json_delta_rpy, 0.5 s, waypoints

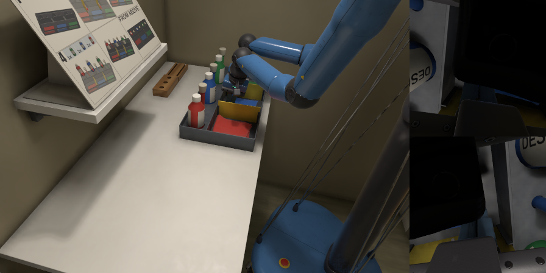R 542 -107 45, 10 16 -98, 93 34 15, 7. L 509 -20 44, 18 -7 -98, -93 -34 -15, 6. Base. Camera 13 932 704, 43 -66 -62, -83 -56 3

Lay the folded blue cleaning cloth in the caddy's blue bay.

{"right": {"position": {"x": -0.8, "y": 0.3, "z": 0.4}, "rotation": {"roll": 0.4, "pitch": -0.6, "yaw": 0.0}, "grip": 0.25}, "left": {"position": {"x": 0.2, "y": 0.0, "z": 0.4}, "rotation": {"roll": -0.2, "pitch": -0.5, "yaw": 0.0}, "grip": 0.25}}
